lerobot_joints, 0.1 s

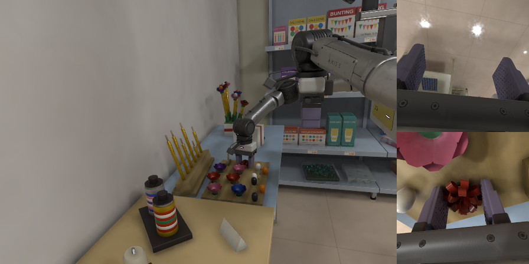R joints 82 14 -105 75 87 -72 -13, 579 -40 24, 0 0 -100, 97 -26 0, 47. L joints 111 73 -83 131 113 -106 61, 342 327 341, 0 0 -100, 0 -100 0, 94. Torso joints 280. Base. Camera 386 1003 525, 35 -89 -30, -94 -33 -9
{"right_j1.pos": 82.4, "right_j2.pos": 14.2, "right_j3.pos": -105.2, "right_j4.pos": 74.7, "right_j5.pos": 87.1, "right_j6.pos": -71.7, "right_j7.pos": -12.9, "right_grip.pos": 50, "left_j1.pos": 110.9, "left_j2.pos": 73.2, "left_j3.pos": -82.7, "left_j4.pos": 130.6, "left_j5.pos": 113.1, "left_j6.pos": -106.3, "left_j7.pos": 61.1, "left_grip.pos": 100, "t1.pos": 280.5, "forward.pos": 0.0, "left.pos": 0.0, "turn_left.pos": 0.0}

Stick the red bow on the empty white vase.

{"right_j1.pos": 82.6, "right_j2.pos": 14.3, "right_j3.pos": -105.0, "right_j4.pos": 75.0, "right_j5.pos": 87.3, "right_j6.pos": -71.9, "right_j7.pos": -12.8, "right_grip.pos": 49, "left_j1.pos": 110.9, "left_j2.pos": 73.2, "left_j3.pos": -82.7, "left_j4.pos": 130.6, "left_j5.pos": 113.0, "left_j6.pos": -106.3, "left_j7.pos": 61.1, "left_grip.pos": 100, "t1.pos": 280.5, "forward.pos": -0.1, "left.pos": 0.0, "turn_left.pos": 0.0}
